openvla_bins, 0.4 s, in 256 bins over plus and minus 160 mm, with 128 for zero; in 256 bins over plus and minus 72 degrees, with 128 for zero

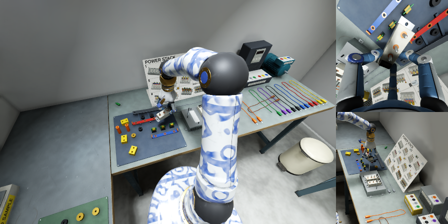R -2 -16 771, -1 65 76, -58 -62 52, 36, tips 0 -30 146, 18 15 144, -19 15 144. Base. Camera 690, 0 -65 -76

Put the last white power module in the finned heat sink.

183 98 107 128 98 92 37 128 128 128 128 128 128 126 127 128 128 128 128
